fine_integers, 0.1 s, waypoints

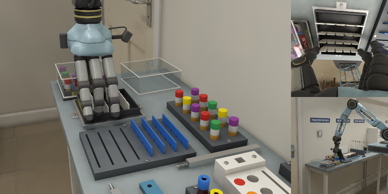R 609 185 50, -2 -2 -100, -4 -100 2, 118, tips 0 -73 176, 30 100 174, 0 68 178, -30 105 172. Camera 439 -536 370, 36 84 -41, 92 -39 1
60924,18497,5036,31231,-601,-264,11764,0,-7322,17613,3034,9990,17397,0,6772,17797,-3034,10543,17187

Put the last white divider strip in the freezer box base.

60915,18518,4834,31364,-586,-245,10334,0,-6714,17709,3034,9953,17416,0,5941,17878,-3034,11048,16819
